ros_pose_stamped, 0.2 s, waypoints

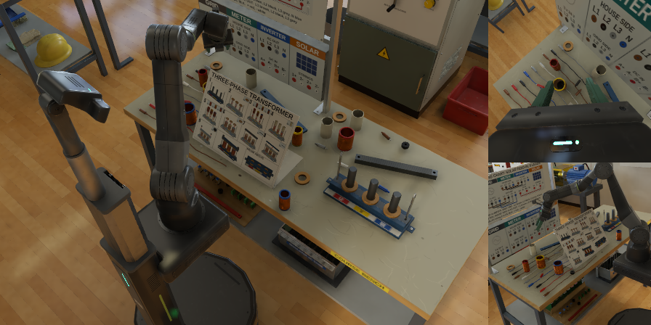R 607 336 284, 33 43 -84, 80 -61 1, 64. Base. Camera -407 -827 1437, 44 46 -77, 68 -73 -5
pose: {position: {x: 0.6071, y: 0.3361, z: 0.2842}, orientation: {x: -0.859, y: -0.426, z: -0.255, w: 0.123}}
gripper: {position: 0.0636}
base: {forward: 0.0000, left: 0.0000, turn_left: 0.000}

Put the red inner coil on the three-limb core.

pose: {position: {x: 0.6100, y: 0.3899, z: 0.2750}, orientation: {x: -0.843, y: -0.455, z: -0.252, w: 0.135}}
